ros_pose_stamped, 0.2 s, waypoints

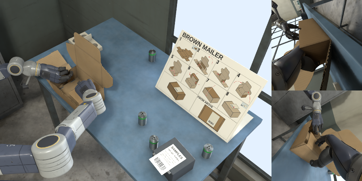R 598 -103 889, 43 26 -86, -2 96 28, 64, tips 15 8 124, 23 87 126, 6 86 125, -10 40 66, -21 39 60. L 626 96 858, 92 2 -38, -3 100 -1, 0, tips 14 -40 123, 21 -52 124, 6 -52 126, -10 -43 56, -22 -41 51. Base. Camera 185 -862 1864, 45 49 -75, 74 -67 0
right_pose: {position: {x: 0.5983, y: -0.1029, z: 0.8893}, orientation: {x: 0.020, y: 0.965, z: 0.139, w: 0.220}}
right_gripper: {position: 0.0638}
right_thumb: {thumb_x: 0.0146, thumb_y: 0.0076, thumb_z: 0.1243}
right_index: {index_x: 0.0234, index_y: 0.0869, index_z: 0.1258}
right_middle: {middle_x: 0.0060, middle_y: 0.0859, middle_z: 0.1253}
right_ring: {ring_x: -0.0095, ring_y: 0.0397, ring_z: 0.0661}
right_little: {little_x: -0.0212, little_y: 0.0386, little_z: 0.0597}
left_pose: {position: {x: 0.6264, y: 0.0962, z: 0.8579}, orientation: {x: -0.012, y: 0.832, z: 0.005, w: 0.555}}
left_gripper: {position: 0.0000}
left_thumb: {thumb_x: 0.0136, thumb_y: -0.0402, thumb_z: 0.1228}
left_index: {index_x: 0.0215, index_y: -0.0516, index_z: 0.1242}
left_middle: {middle_x: 0.0063, middle_y: -0.0515, middle_z: 0.1258}
left_ring: {ring_x: -0.0100, ring_y: -0.0431, ring_z: 0.0558}
left_little: {little_x: -0.0217, little_y: -0.0414, little_z: 0.0511}
base: {forward: 0.0000, left: 0.0000, turn_left: 0.000}

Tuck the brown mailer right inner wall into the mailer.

right_pose: {position: {x: 0.5998, y: -0.1026, z: 0.8874}, orientation: {x: 0.019, y: 0.966, z: 0.138, w: 0.220}}
right_gripper: {position: 0.0626}
right_thumb: {thumb_x: 0.0146, thumb_y: 0.0087, thumb_z: 0.1243}
right_index: {index_x: 0.0237, index_y: 0.0862, index_z: 0.1252}
right_middle: {middle_x: 0.0065, middle_y: 0.0857, middle_z: 0.1253}
right_ring: {ring_x: -0.0096, ring_y: 0.0397, ring_z: 0.0661}
right_little: {little_x: -0.0210, little_y: 0.0386, little_z: 0.0598}
left_pose: {position: {x: 0.6296, y: 0.0965, z: 0.8497}, orientation: {x: -0.008, y: 0.824, z: 0.007, w: 0.566}}
left_thumb: {thumb_x: 0.0203, thumb_y: -0.0767, thumb_z: 0.1010}
left_index: {index_x: 0.0192, index_y: -0.0345, index_z: 0.1155}
left_middle: {middle_x: 0.0039, middle_y: -0.0305, middle_z: 0.1118}
left_ring: {ring_x: -0.0101, ring_y: -0.0434, ring_z: 0.0555}
left_little: {little_x: -0.0210, little_y: -0.0406, little_z: 0.0518}
base: {forward: 0.0000, left: 0.0001, turn_left: 0.000}
